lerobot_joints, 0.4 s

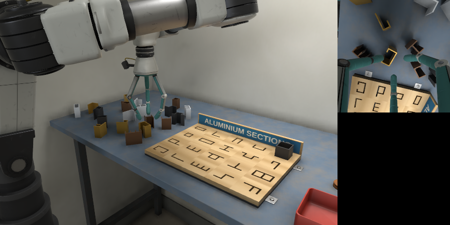R joints 107 33 -106 111 -84 78 -93, 436 -46 876, 0 0 -100, 98 -20 0, 51, tips 0 -32 200, 28 16 200, -27 16 199. Torso joints 287. Base. Camera -139 -729 1217, 66 67 -35, 71 -71 -2
{"j1.pos": 107.5, "j2.pos": 33.5, "j3.pos": -105.7, "j4.pos": 111.2, "j5.pos": -83.7, "j6.pos": 78.5, "j7.pos": -92.7, "grip.pos": 29, "thumb_x.pos": 0.0, "thumb_y.pos": -32.3, "thumb_z.pos": 199.8, "index_x.pos": 27.6, "index_y.pos": 16.2, "index_z.pos": 199.8, "middle_x.pos": -27.2, "middle_y.pos": 15.6, "middle_z.pos": 199.1, "t1.pos": 286.7, "forward.pos": 0.0, "left.pos": 0.0, "turn_left.pos": 0.0}

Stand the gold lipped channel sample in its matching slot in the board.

{"j1.pos": 107.2, "j2.pos": 33.1, "j3.pos": -105.6, "j4.pos": 111.1, "j5.pos": -83.8, "j6.pos": 78.4, "j7.pos": -93.1, "grip.pos": 28, "thumb_x.pos": 0.0, "thumb_y.pos": -29.3, "thumb_z.pos": 199.8, "index_x.pos": 25.0, "index_y.pos": 14.6, "index_z.pos": 199.8, "middle_x.pos": -25.2, "middle_y.pos": 14.6, "middle_z.pos": 199.6, "t1.pos": 286.7, "forward.pos": 0.0, "left.pos": 0.0, "turn_left.pos": 0.0}
